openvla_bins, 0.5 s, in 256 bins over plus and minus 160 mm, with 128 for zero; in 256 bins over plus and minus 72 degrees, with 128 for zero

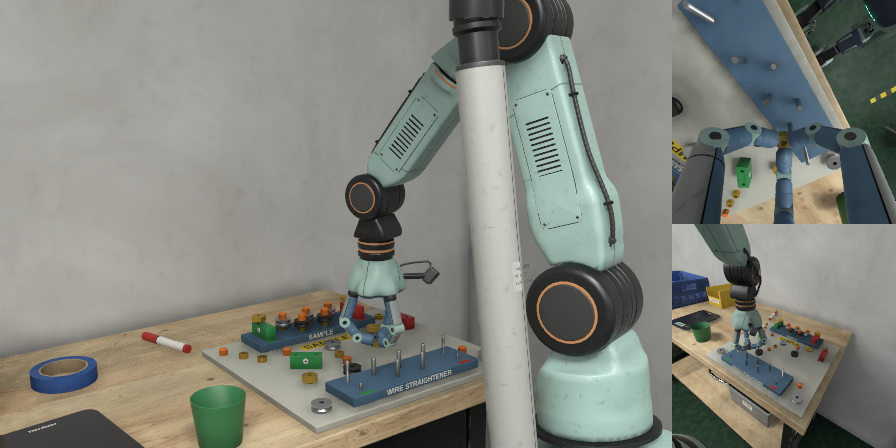R 69 199 1222, 3 98 20, -48 19 -86, 12, tips 0 -15 132, 12 7 132, -11 6 132. Base. Camera 509, -2 -98 -19

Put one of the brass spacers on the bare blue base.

125 133 121 127 127 128 0 128 128 128 128 128 128 128 128 128 128 128 128
